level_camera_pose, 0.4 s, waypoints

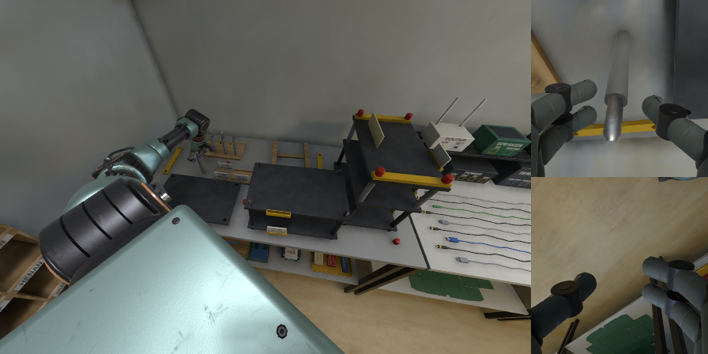R 344 730 -137, 17 98 -2, -61 13 78, 36, tips 0 -27 145, 12 26 147, -12 26 147. L -325 617 644, -30 94 18, -40 5 -91, 36, tips 0 27 146, 12 -26 147, -12 -26 147. Base. Head 40 50. Camera 1542, 0 77 64, 100 0 0
R586682216517598498439513578036t500500500i500500500m500500500 L419654411470594518460505409036t500500500i500500500m500500500 B500500500 E500500

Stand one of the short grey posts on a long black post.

R586682216517598498439512578036 L419659411470594518460505409036t500501500
